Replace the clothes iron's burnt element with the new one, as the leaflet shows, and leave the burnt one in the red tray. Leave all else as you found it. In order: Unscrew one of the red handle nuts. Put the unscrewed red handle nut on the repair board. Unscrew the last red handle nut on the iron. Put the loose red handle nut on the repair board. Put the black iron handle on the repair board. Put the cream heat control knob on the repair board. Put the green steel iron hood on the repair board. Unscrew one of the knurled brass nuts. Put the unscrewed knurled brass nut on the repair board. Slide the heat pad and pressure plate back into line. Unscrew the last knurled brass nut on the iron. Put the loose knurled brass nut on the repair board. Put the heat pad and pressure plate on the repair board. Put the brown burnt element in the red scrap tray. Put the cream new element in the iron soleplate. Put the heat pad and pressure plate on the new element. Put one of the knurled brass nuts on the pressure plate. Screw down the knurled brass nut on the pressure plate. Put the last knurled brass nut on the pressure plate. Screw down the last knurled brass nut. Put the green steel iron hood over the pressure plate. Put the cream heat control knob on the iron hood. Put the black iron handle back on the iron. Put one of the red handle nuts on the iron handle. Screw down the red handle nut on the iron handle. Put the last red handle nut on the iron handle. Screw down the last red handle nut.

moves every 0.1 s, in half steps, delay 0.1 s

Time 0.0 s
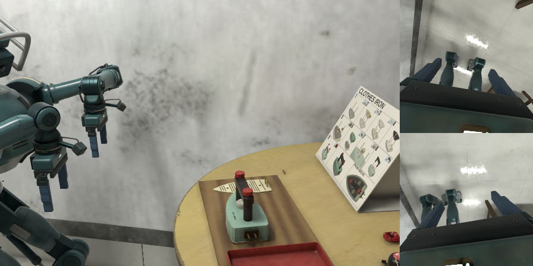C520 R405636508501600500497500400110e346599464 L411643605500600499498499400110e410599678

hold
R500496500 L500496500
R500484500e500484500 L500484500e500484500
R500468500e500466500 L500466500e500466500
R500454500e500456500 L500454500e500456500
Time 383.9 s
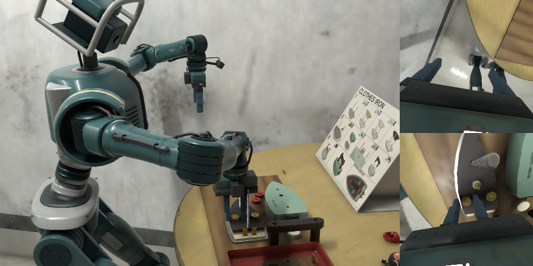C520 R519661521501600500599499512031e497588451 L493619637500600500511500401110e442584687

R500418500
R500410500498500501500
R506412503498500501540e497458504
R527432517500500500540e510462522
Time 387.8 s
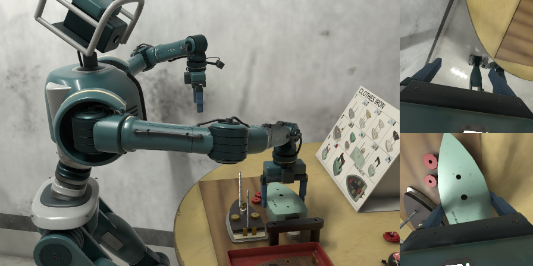C520 R555665542500600499599500512099e512592483 L493619637500600500511500401110e442584687

hold
R500480500
R500456500
R501434497
R499422494
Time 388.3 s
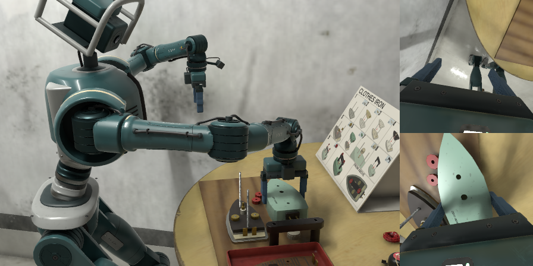C520 R555660542500600500599500511099e512590483 L493619637500600500511500401110e442584687

R498410488
R497404477e492452477
R496408459e485450465
R496420447499500498500e481458456
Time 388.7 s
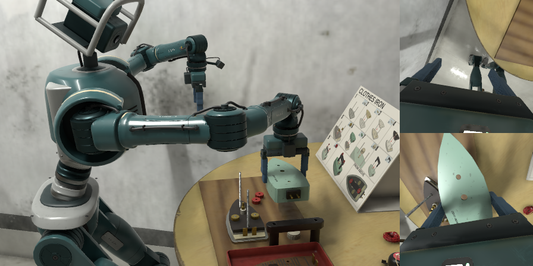C520 R554641539500600500599500511099e510581478 L493619637500600500511500401110e442583688

R496444447
R496464459500500500500
R498484476
hold
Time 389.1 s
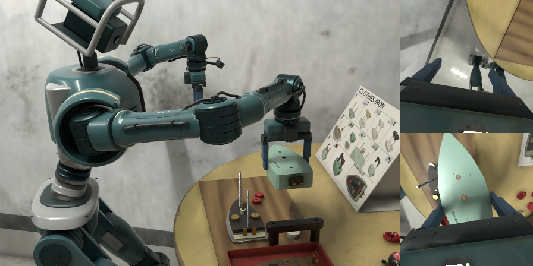C520 R553628529501600500599499511099e506575470 L493619637500600500511500401110e442584687

hold
hold
hold
R476498497
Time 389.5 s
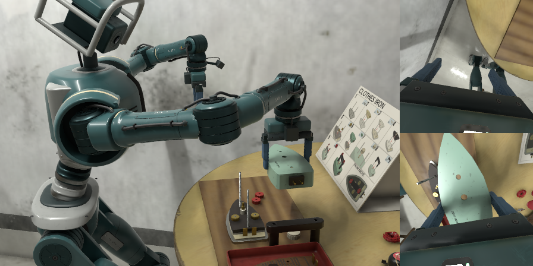C520 R553628528501600500599499511099e506575469 L493619637500600500511500401110e442584687

R451498493
R433498491
R425500491e478494460
R417500490e476492461
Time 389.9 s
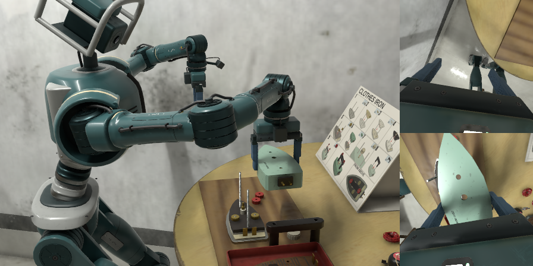C520 R544628527502600500599498511099e503575463 L493619637500600500511500401110e442584687

R420500491499500503500e478492469
R436502491
R458510493
R478526496
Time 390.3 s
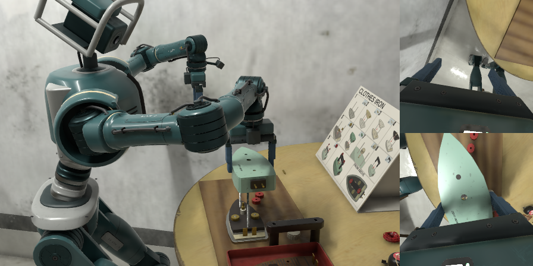C520 R528628525501600500599499511099e499573456 L493619637500600500511500401110e442584687

R493544499
R500548500
R500542500
R499524498
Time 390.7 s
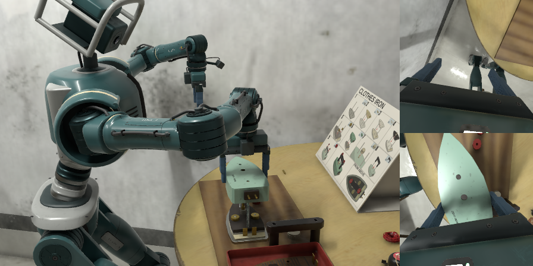C520 R525637525500600500599500511099e499577455 L493619637500600500511500401110e442584687

hold
hold
hold
R501504502
R500508504501500497500
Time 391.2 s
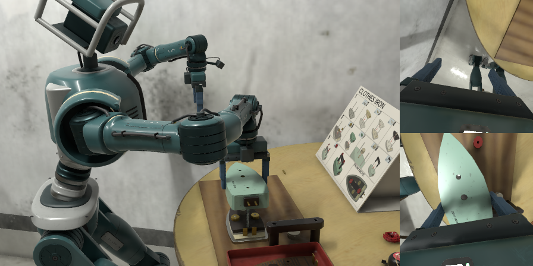C520 R525640524501600500599499511099e499579454 L493619637500600500511500401110e442584687

R499510503
R498510501
hold
hold
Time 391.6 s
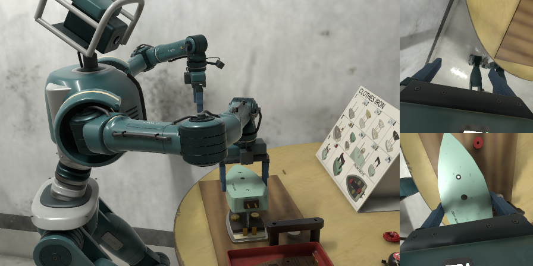C520 R525642525502600500599498511099e499580454 L493619637500600500511500401110e442584687

hold
R500518500
R500538500
R500552500
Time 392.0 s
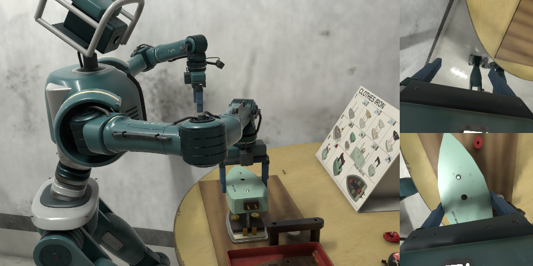C520 R525644525502600500599498511099e499580455 L493619637500600500511500401110e442584687

R500554500e505516504
R500554500
R500550500
R500538500
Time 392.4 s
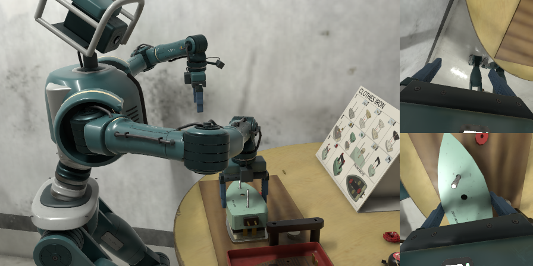C520 R525656525502600500599498511099e500585456 L493619637500600500511500401110e442584687

R500524500
R500516500
R500514500
R500508500
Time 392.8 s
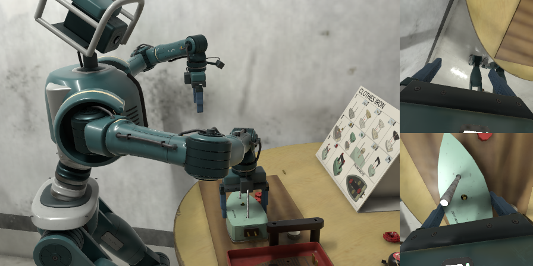C520 R525662525502600500599498512099e501588456 L493619637500600500511500401110e442584687

hold
hold
R500500500
R500498500500500500511
hold
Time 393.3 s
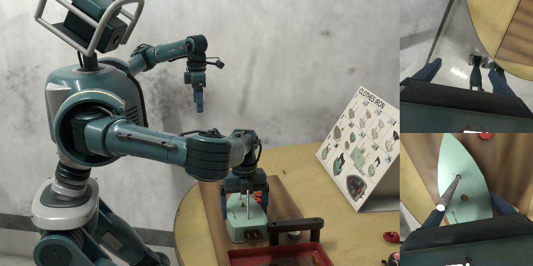C520 R525663525501600500599499512099e501589456 L493619637500600500511500401110e442584687

hold
hold
R500496500
R500478500
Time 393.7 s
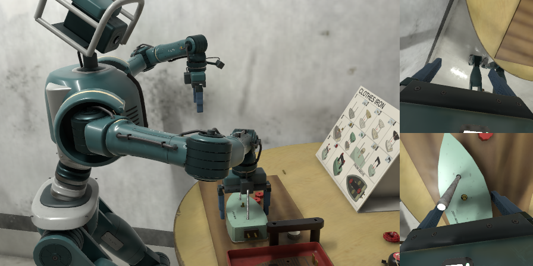C520 R525663525501600500599499512110e501589456 L493619637500600500511500401110e442584687

R500454500
R500432500
R499416498
R500410500500500500500e493456495
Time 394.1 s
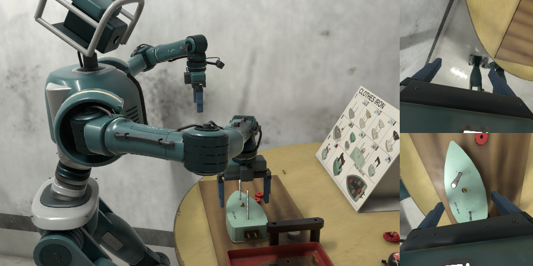C520 R525651525501600500599499512110e500585455 L493619637500600500511500401110e442584687

R507416496500500500460e493454499
R533436485500500500460e494474497
R561458469500500500460e495490496
R582480458501500502460e501498502
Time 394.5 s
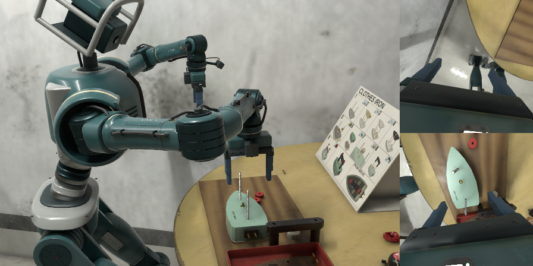C520 R530635523502600500599498512090e498577454 L493619637500600500511500401110e442584687

R595494453500500500460e507504510
R596508455498500501467e509506513
R588520457
R561542469
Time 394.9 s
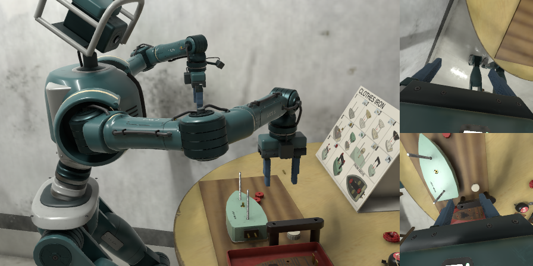C520 R550634512500600500599500511054e499577455 L493619637500600500511500401110e442584687

R531566486
R511588496
R504598500
R500586500e502532504
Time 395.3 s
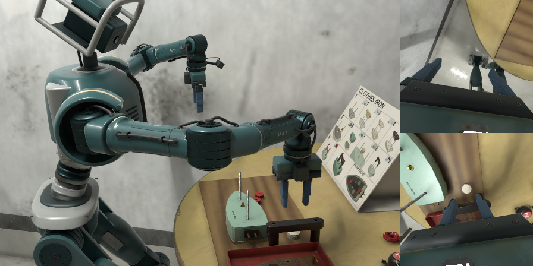C520 R556649509500600500599500512044e502584458 L493619637500600500511500401110e442584687

R500562500
R500532500
hold
R500502500500502500500
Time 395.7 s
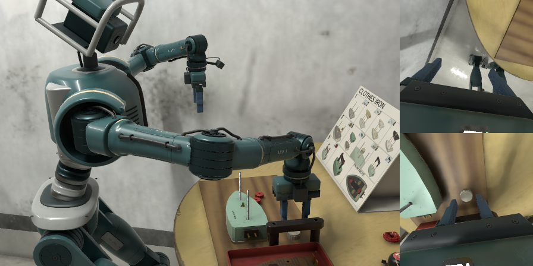C520 R556661509501600499599500512044e503589459 L493619637500600500511500401110e442584687

R500500500
hold
R500502500
R500514500
R500528500
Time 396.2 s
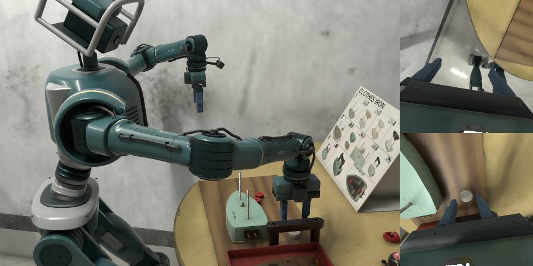C520 R556661509500600499599500511044e503589459 L493619637500600500511500401110e442584687

R500530500
R500524500
R500518500
R500514500
